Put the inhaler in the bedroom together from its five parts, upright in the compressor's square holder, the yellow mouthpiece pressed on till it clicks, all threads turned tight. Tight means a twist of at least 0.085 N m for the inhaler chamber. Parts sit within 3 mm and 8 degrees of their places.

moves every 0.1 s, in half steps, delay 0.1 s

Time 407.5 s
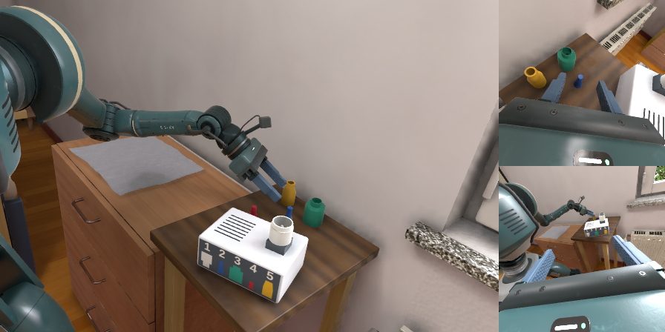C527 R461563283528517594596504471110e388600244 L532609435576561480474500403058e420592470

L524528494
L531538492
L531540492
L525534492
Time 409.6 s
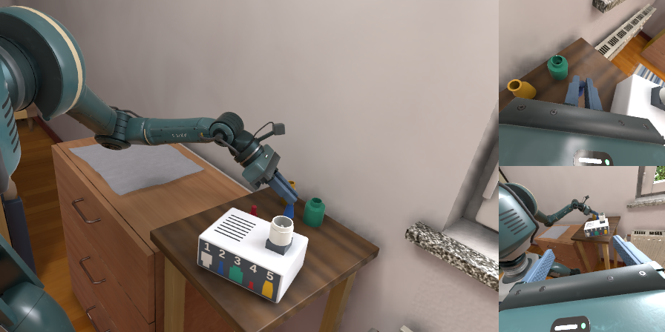C527 R461563283528517594596504471110e388600244 L539607428576561480475500403011e430595466

L480412416
L479420408
L477432401
L474446396
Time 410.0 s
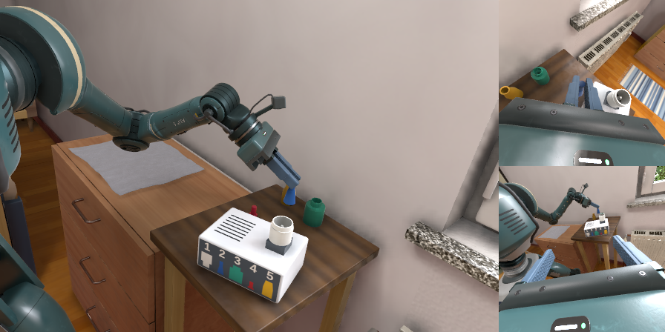C527 R461563283528517594596504471110e388600244 L535588411576561480475500403011e442594462

L478468407
L482490426
L488504453
hold
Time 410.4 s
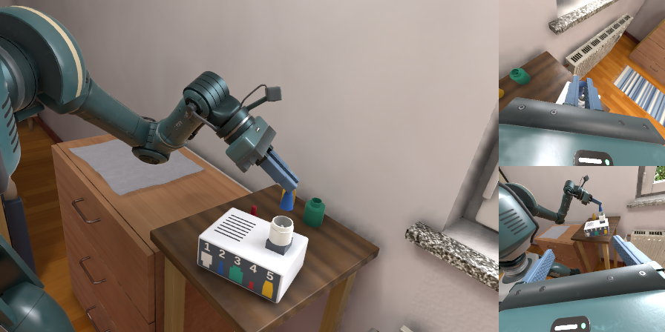C527 R461563283528517594596504471110e388600244 L530581392577561480475500403011e456595451

L500502497497500500500
hold
hold
L500520500
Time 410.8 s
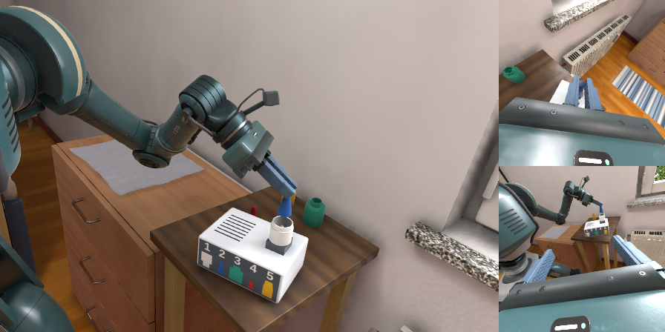C527 R461563283528517594596504471110e388600244 L529581389576561480475499403011e457596449

L501538498502500501500
L500546500
L500542500
L500534500
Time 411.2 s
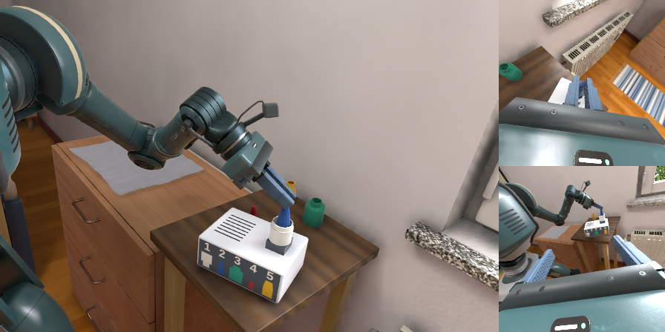C527 R461563283528517594596504471110e388600244 L529588389576562480475500403011e453598450

L500524500
L500518500
L500516500
L500510500
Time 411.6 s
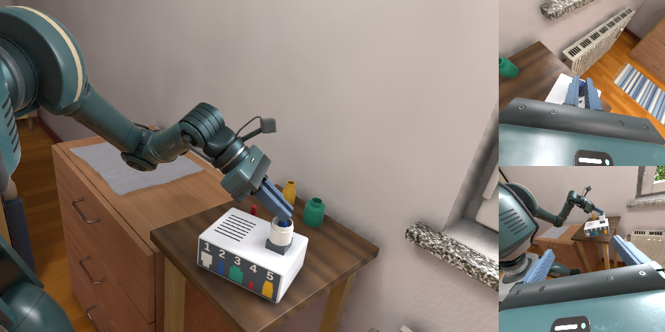C527 R461563283528517594596504471110e388600244 L529594389576562480475500403011e449600451

hold
hold
L500502500502500501540
L500500500502500501540
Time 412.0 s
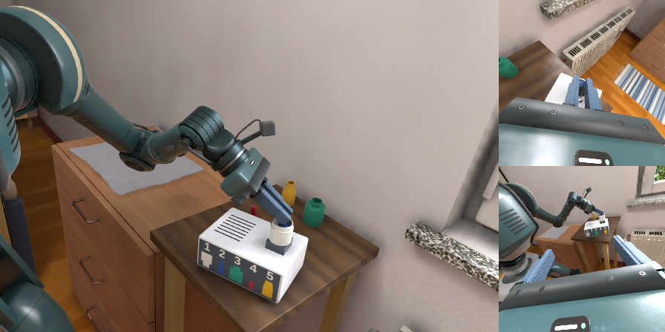C527 R461563283528517594596504471110e388600244 L529594389576561480475500403011e449600451

L500496500500500500540
L502488501497498500540
L508474512489488509537
L516464527477476520500
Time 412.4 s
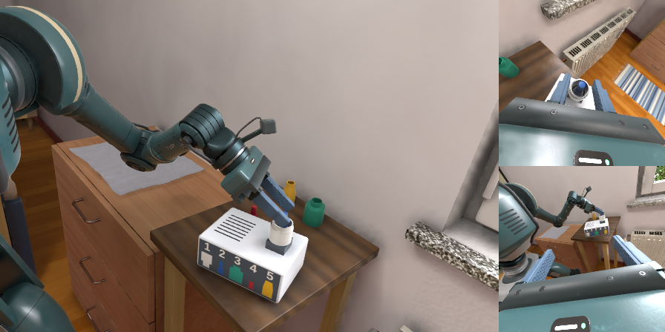C527 R461563283528517594596504471110e388600244 L530593389576562481476498403045e449600451

L529478552460456534500
L538500572448438545500e534480495
L538518575447428549500e533458523
L535524573450422549500e532448530
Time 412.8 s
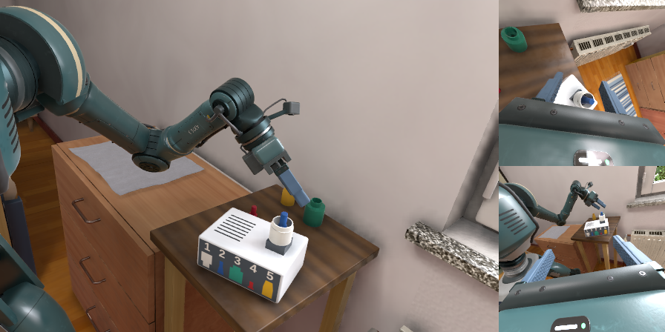C527 R461563283528517594596504471110e388600244 L536590401563576484516467407069e456597447

L532530567455416549500e531452522
L530530563462412547500e532454515
L527532560468408543500e532454509
L527534560472406542500e533460499
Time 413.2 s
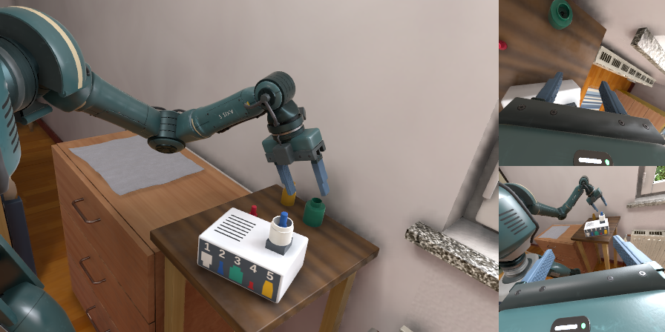C527 R461563283528517594596504471110e388600244 L543596415541591490577459451069e463587452

L527538563478404541500e536462492
L527540563483402541500e541458486
L532544567491402537500e543460474
L532546567498408533500e547466458
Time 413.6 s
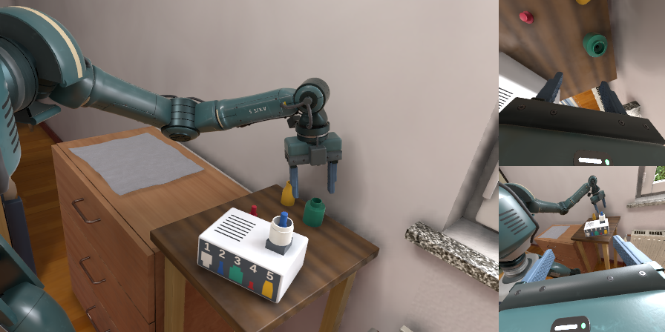C527 R461563283528517594595504471110e388600244 L549604429516599495597485521069e471578451

L528546559502428525500
L523538547504450517500
L513524527503474508500
hold
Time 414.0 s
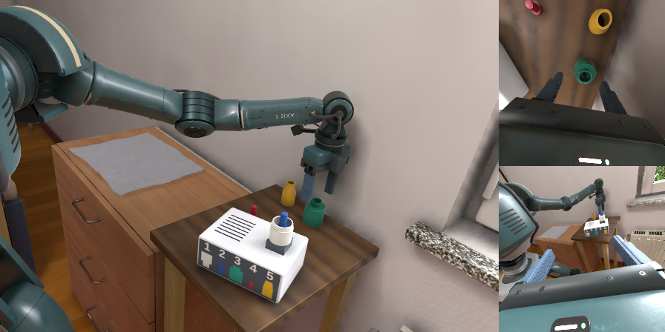C527 R461563283528518594596504471110e388600244 L555613440500600500577500564069e480571443

L502502501
hold
L502502501
L500518503
L499536502
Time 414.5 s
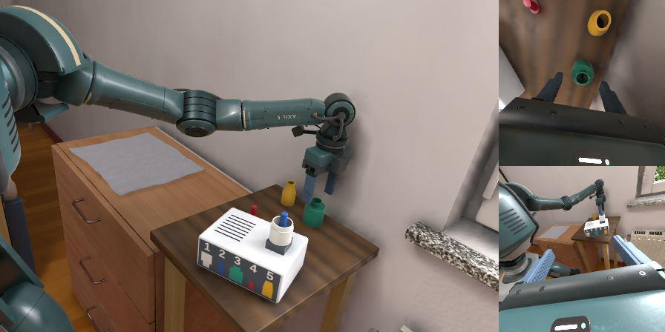C527 R461563283528517594596504471110e388600244 L555614441500600500576500565069e481570441

L499550502501500498500
L500552500
L499546502
L500534500
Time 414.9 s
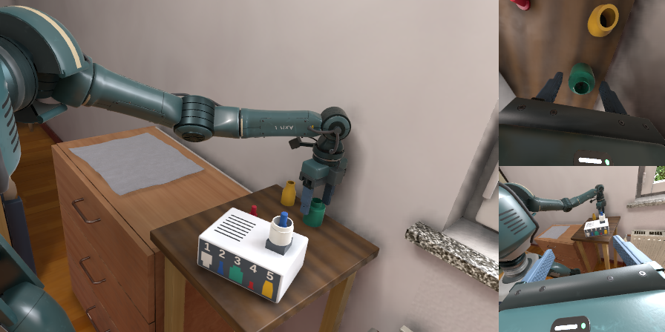C527 R461563283528517594596504471110e388600244 L555623441500600501576499565069e480573441

L500518500
hold
L500500500
hold
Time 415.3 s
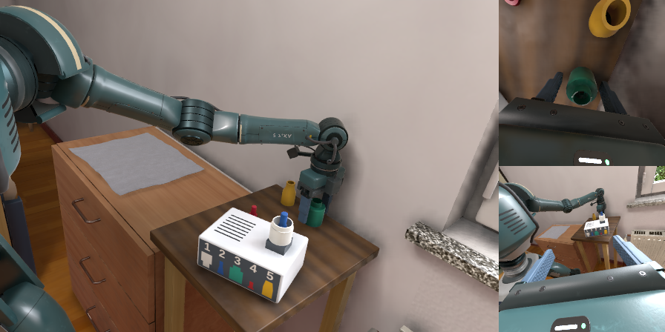C527 R461563283528517594596504471110e388600244 L555628441501600501576499565069e480575440

L500500500500500500475
hold
hold
hold
hold
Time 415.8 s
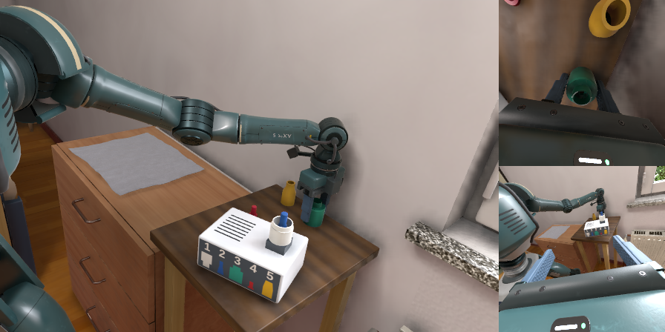C527 R461563283528517594596504471110e388600244 L555628441501600501576499565048e480575440

hold
L498496499
L497480492500502500495
L493458483500504500500
L483432464500506500500
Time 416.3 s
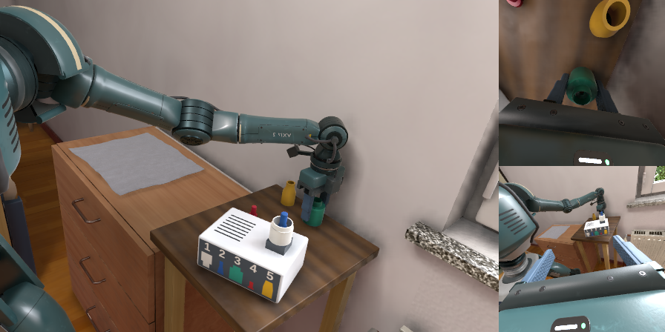C527 R461563283528517594596504471110e388600244 L555626441501600501577499564048e479575441

L470416445498508499500
L464414432499512502500e494494516
L460416424499514502500e499478520
L457418418499516502500e504462522
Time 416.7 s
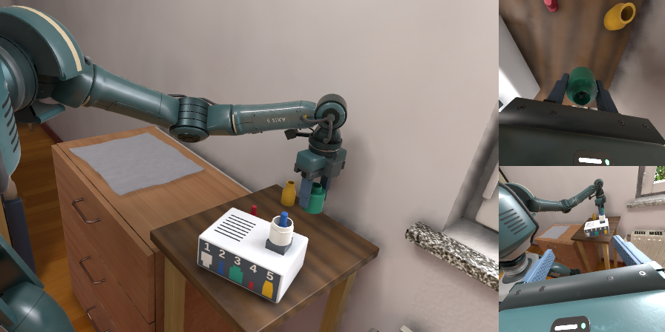C527 R461563283528517594596504471110e388600244 L549610430501600500581499559048e477575445

L454420415499516502500e509450521
L454428413499516502500e515440513
L452434409499516502500e516438506
L451444407497514503500e519444493
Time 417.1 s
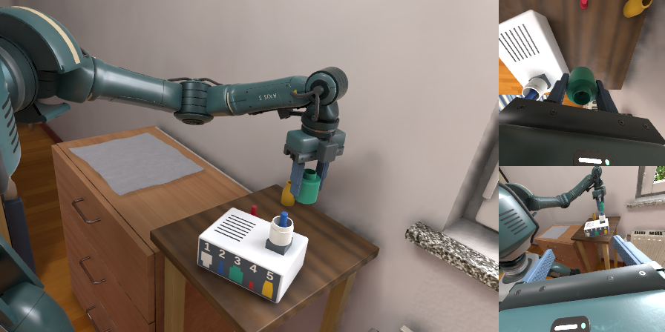C527 R461563283528517594596504471110e388600244 L540593412501600501587499549048e479565449

L451454407499510502500e519450487
L459476422499508502500e515458489
L470494443e509470492
L485502468
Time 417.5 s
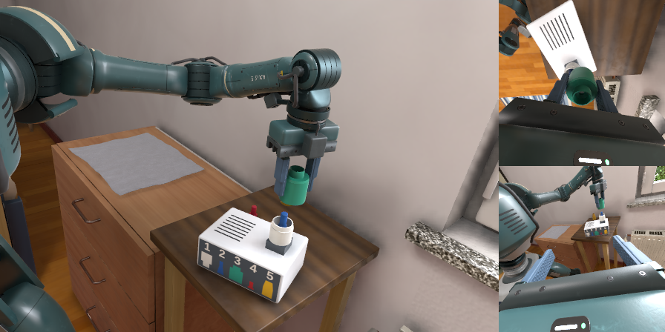C527 R461563283528517594596504471110e388600244 L530584394501600500591499542048e483554447

hold
hold
L500500500
L500502500
L500516500500502500500e496496507
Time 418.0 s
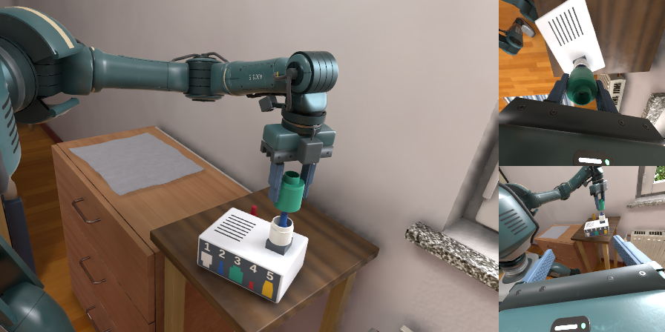C527 R461563283528517594596504471110e388600244 L528585390500600500591500541048e483553446

L498532499500504500500e495498509
L498538499500502500500e496506505
L500540500503498500500e496508505
L500532503503496500500e497508503
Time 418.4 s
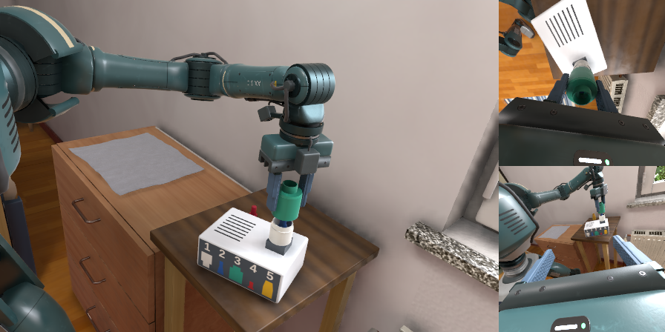C527 R461563283528517594596504471110e387600244 L527590389500600500592500540048e483553447

L502520501
L500510500500506500500
L500504500500516500500
L500504500500538500500
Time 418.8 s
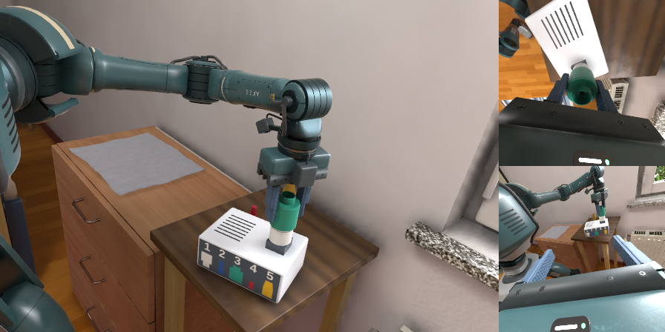C527 R461563283528517594596504471110e388600244 L527595389500600501592500540048e482554447

L500504500499560502500
L500504500499588502500
L500504500502608501500
L500504500502618501500
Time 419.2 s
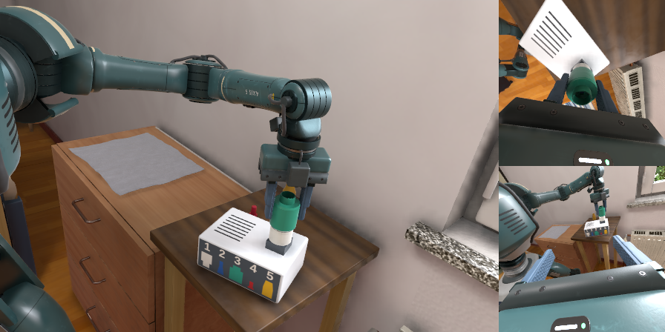C527 R461563283528517594596504471110e388600244 L528595390500600501600500499048e482554448

L500504500500620503500
L500504500500620503500
L500504500502620501500
L499504502502620501500
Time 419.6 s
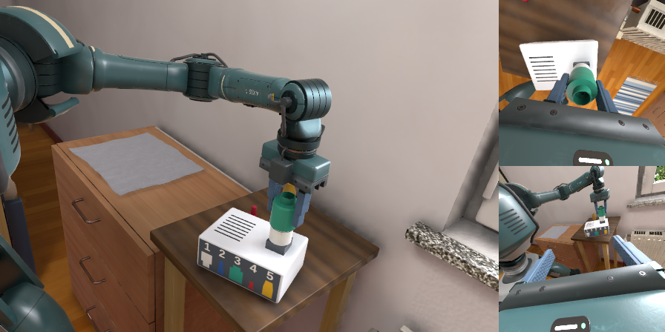C527 R461563283528517594596504471110e388600244 L528595389501600501564500423048e482553448

L499504502500620503500
L499504502500620503500
L499504502502620501500
L499504502502620501500
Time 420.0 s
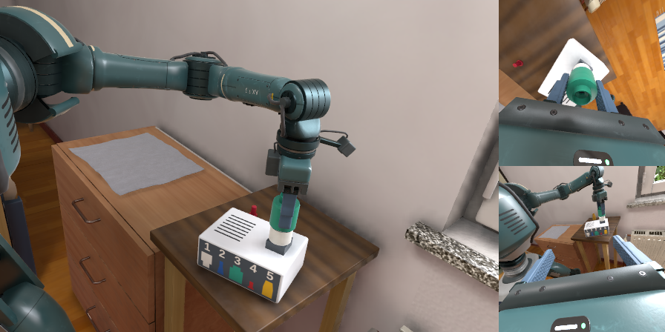C527 R461563283528517594596504471110e388600244 L528595389501600500481500402048e482552448

L502504501502620501500
L502504501502620501500
L500504503502620501500
L500504503500620500500
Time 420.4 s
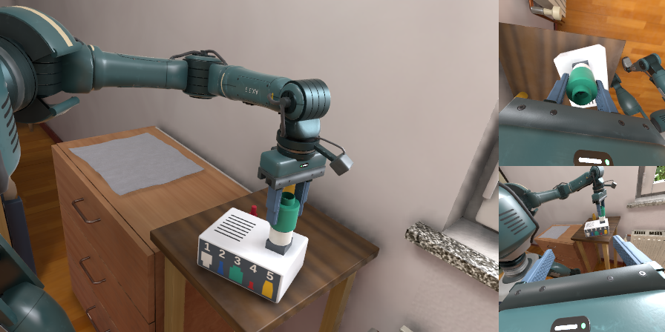C527 R461563283528517594596504471110e388600244 L528595389501600500413501452048e482551448

L500504503500622500500
L502504501501622498500e501492498
L502504501503620500500
L502504501500618500500
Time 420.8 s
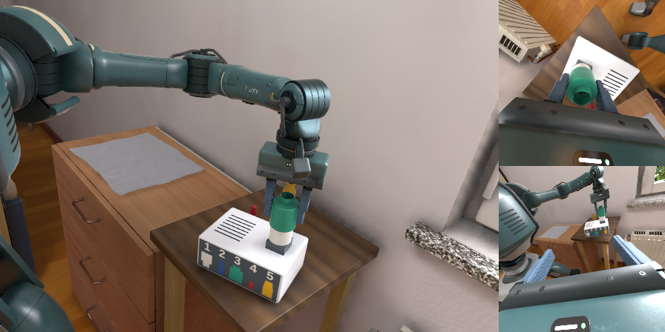C527 R461563283528517594596504471110e387600244 L527595389501600499407501537048e482550449

L502504501500620500500
L502504501500620500500
L502504501500620500500
L502504501500620500500
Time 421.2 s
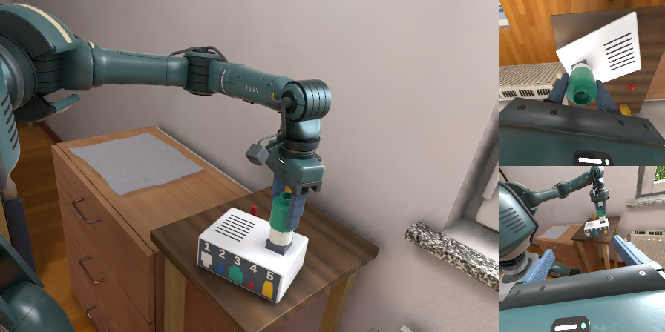C527 R461563283528517594596504471110e387600244 L527595389500600500469500595048e482550449

L502504501500616500500
L500504500500596500500
L500504500500568500500
L500504500500536500500
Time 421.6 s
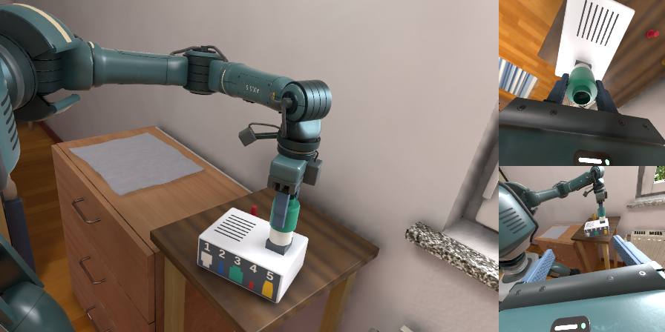C527 R461563283528517594596504471110e387600244 L527596389500600500547500588048e482549449

hold
hold
L500502500500494500511
L500500500500482500500
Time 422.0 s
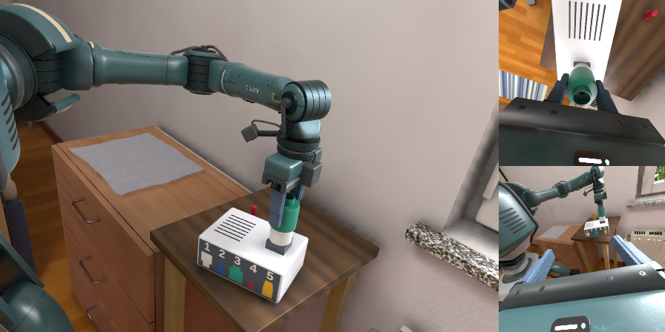C527 R461563283528517594596504471110e387600244 L527596389500600500561500579048e482549449

L500500500500458500500
L500500500500434500500
L500500500500410500500
L501498498500392500500
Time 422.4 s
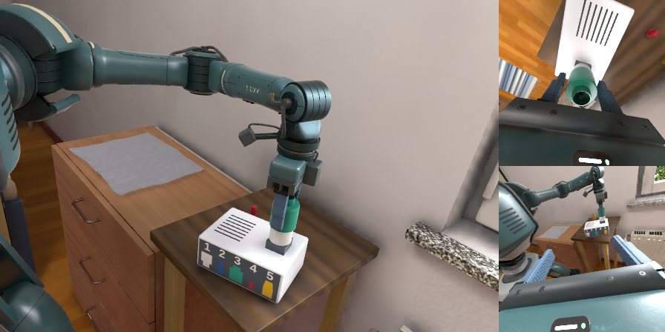C527 R461563283528517594596504471110e387600244 L527596389500600500535500594059e482549449

L501498498501384498500e501498498
L500500500501384498500
L498500499498384499500
L500500500498384499500
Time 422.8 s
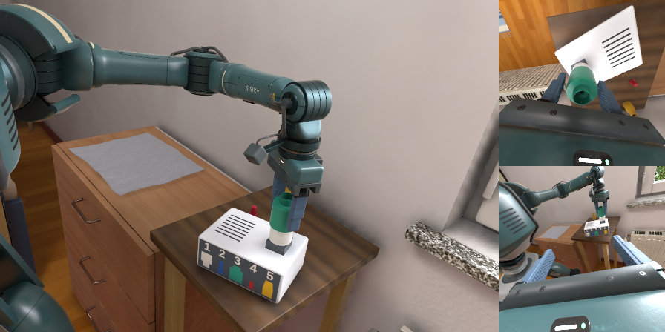C527 R461563283528517594596504471110e387600244 L528596389500600500456500590059e482550448

L500500500500384500500
L500502500500384500500
L500502500501382498500
L502500501501384498500e501498498
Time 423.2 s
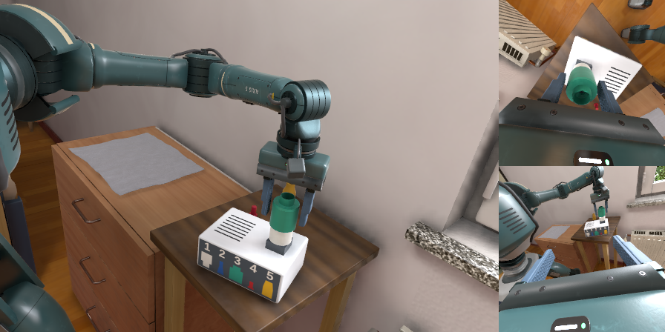C527 R461563283528517594596504471110e387600244 L527596389501600499403501525059e482551449

L501498498501386498500
L500500500498384499500
L500500500498382499500
L502500501500384500500
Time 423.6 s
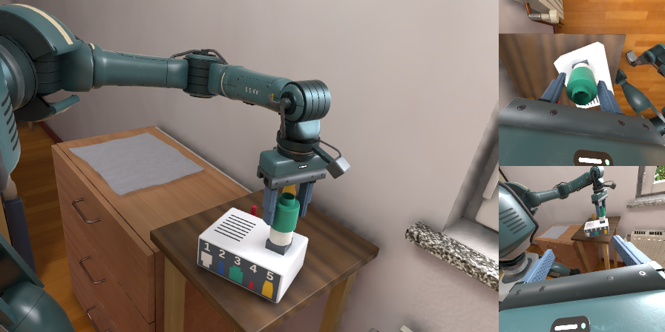C527 R461563283528517594596504471110e387600244 L528596389501600500418501443059e482551448

L500500500501386498500
L500500500501384498500
L500500500500382500500e501502498
L500502500500388500500
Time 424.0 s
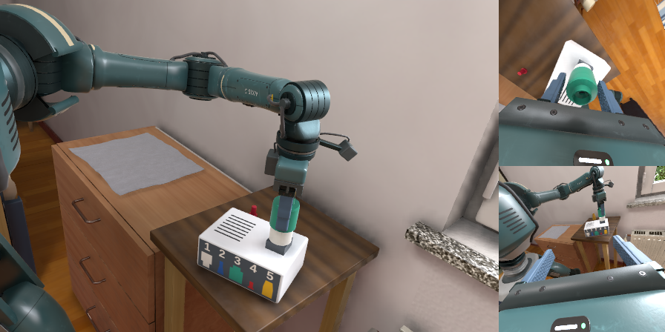C527 R461563283528517594596504471110e387600244 L528595389501600501490501401059e482552448

L499500502501412498500
L500498500501438498500
L500500500500466500500
hold
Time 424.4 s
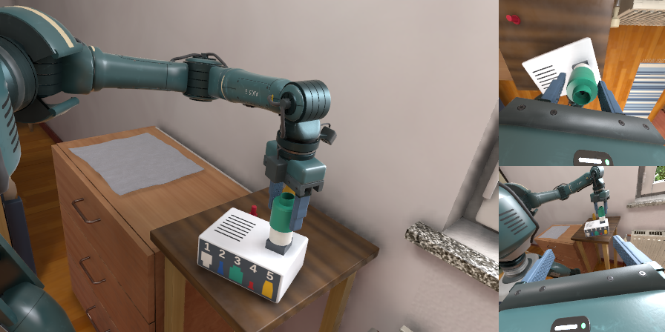C527 R461563283528517594596504471110e388600244 L528595390501600501553501415059e482553448

hold
hold
L500500500500500500485
hold
hold
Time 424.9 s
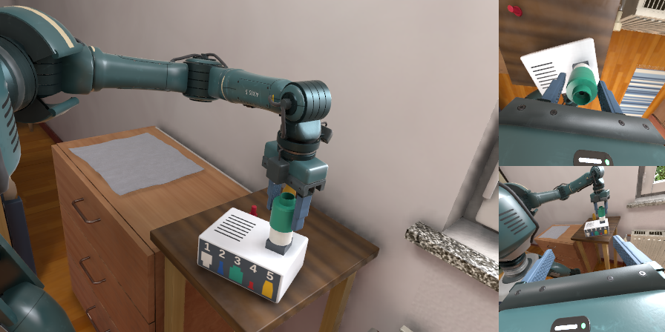C527 R461563283528517594596504471110e388600244 L528596389501600501557501418056e482553448

hold
L500500500500514500495
L500502500500538500500
L500502500500564500500
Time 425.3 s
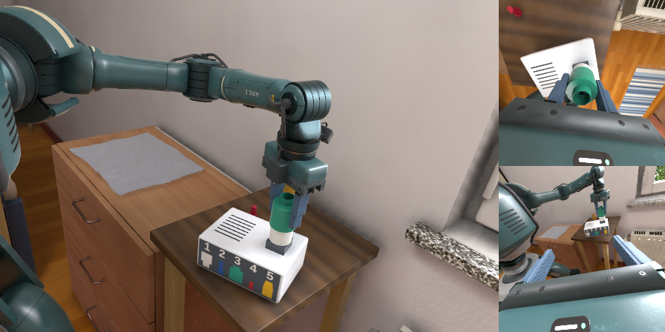C527 R461563283528517594596504471110e388600244 L528596389501600501554501416047e482553448

L500502500500588500500
L500502500499600502500
L500502500499602502500
L500502500500602500500
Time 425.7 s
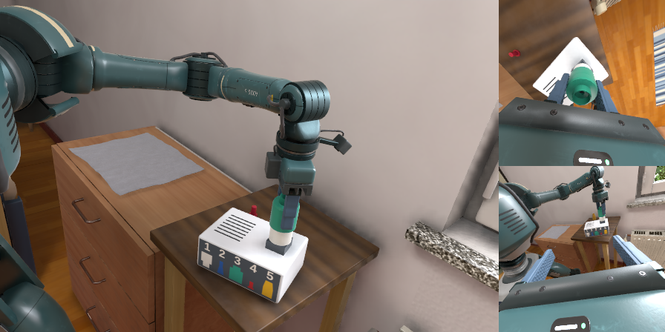C527 R461563283528517594596504471110e388600244 L528596389501600501498501400046e482552448

L500502500502604501500
L500502500502604501500
L500502500500604503500
L500502500499602502500
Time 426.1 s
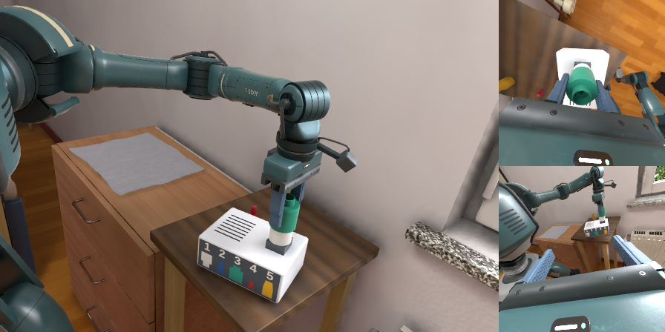C527 R461563283528517594596504471110e388600244 L528596389502600500429501429046e482552448

L499504502500604500500
L499504502502604501500e499488504
L499504502502604501500
L500506503502602501500
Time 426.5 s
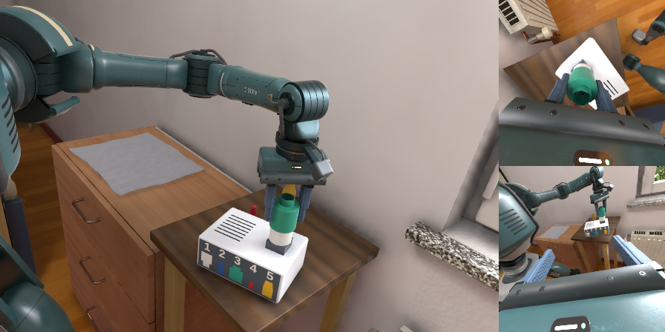C527 R461563283528517594596504471110e388600244 L528596389502600499400502498046e482550449

L500506503502604501500
L500508503502600501500
L500508503502594501500
L500508503502582501500
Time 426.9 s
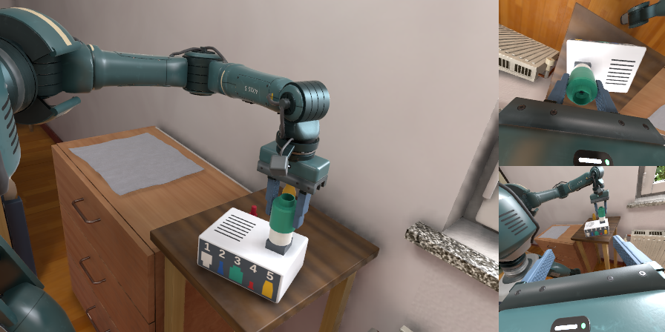C527 R461563283528517594596504471110e388601244 L527596389501600499426501567046e482550449

L500508503502568501500
L500508503503552500500
L500508503503538500500
L500508503502532501500
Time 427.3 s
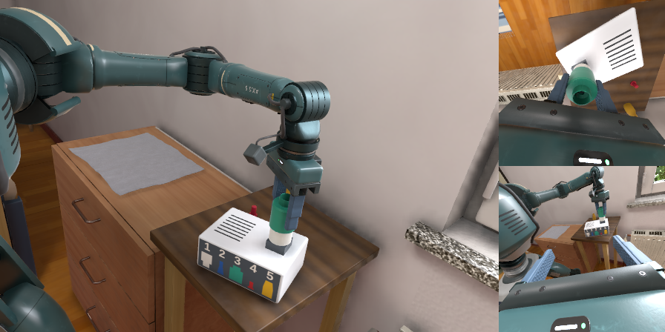C527 R461563283528517594596504471110e388601244 L527596389500600499468501595046e482550449

L502508501502530501500
L502508501503526500500
L500508503503518500500
L500508503502512501500
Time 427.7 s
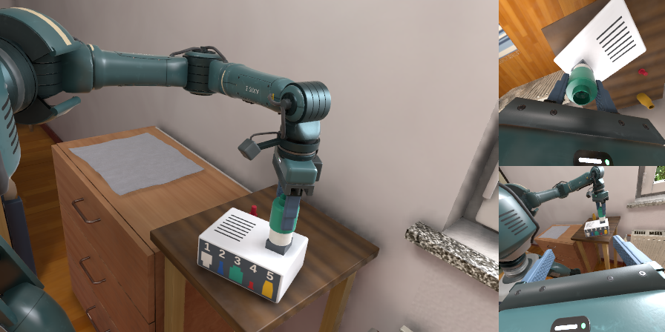C527 R461563283528517594596504471110e388601244 L527596389500600499490501599046e482550449

L500508503502510501500
L500508503503510500500
L500508503503510500500
L502508501502510501500
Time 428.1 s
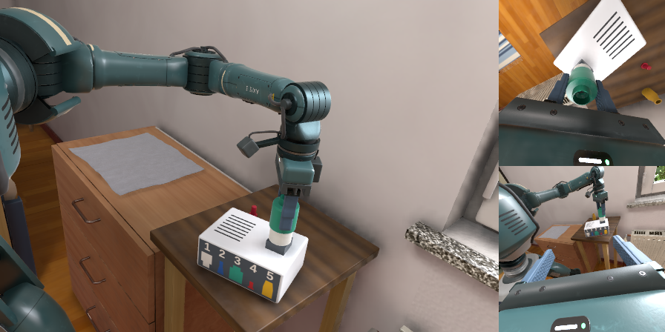C527 R461563283528517594596504471110e388601244 L527596389500600499499501600046e482550449

L502508501502510501500
L500508503501510498500
L500508503501510498500
L502508501503508500500
